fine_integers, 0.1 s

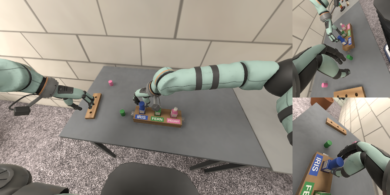R 416 77 108, 0 -1 -100, 37 93 -1, 33, tips 13 16 105, 20 62 105, 5 62 105. L 328 290 174, 0 0 -100, -48 87 0, 23, tips 12 -22 104, 20 -57 105, 5 -57 105. Base. Head 8 45. Camera 131 12 524, 61 10 -78, 14 -99 -1
41611,7692,10753,5870,30796,-164,3313,1261,1629,10477,1960,6217,10546,523,6188,10530,32801,28986,17424,-7853,30404,31,2302,1243,-2164,10420,2004,-5701,10515,534,-5750,10496,0,0,0,1376,7865

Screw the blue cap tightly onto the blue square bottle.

41710,7843,10745,-668,31361,-21,3320,1288,1556,10477,1953,6300,10517,519,6203,10522,32798,29012,17409,-7855,30405,47,2363,1256,-2104,10420,2001,-5707,10513,530,-5803,10490,-1,-4,-4,1376,7863
